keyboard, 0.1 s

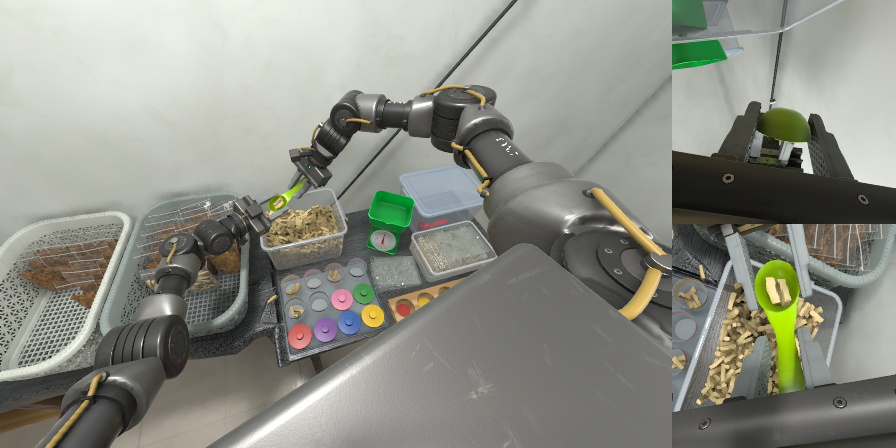R -122 536 549, -57 82 -10, -63 -35 69, 27. L -171 560 519, 66 18 73, -63 -40 67, 45. Base. Head -30 52. Camera 839, 0 79 62, 100 0 0

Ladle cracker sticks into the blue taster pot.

R> a1 f1 j1 z6 L> x4
